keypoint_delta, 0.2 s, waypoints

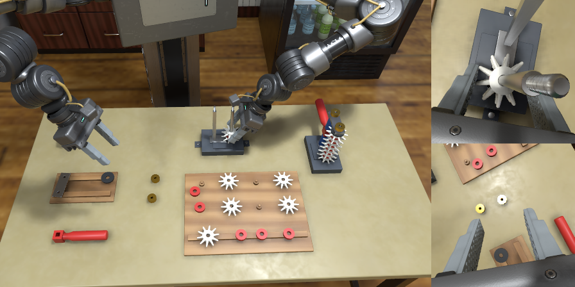R -240 673 486, 49 87 -11, -22 0 -98, 47. L 64 845 690, -50 86 -2, -4 0 100, 56. Base. Camera 1672, 1 80 60, 100 -2 0

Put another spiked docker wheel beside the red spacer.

R500500500 L500504500500500510500500490 B500500500
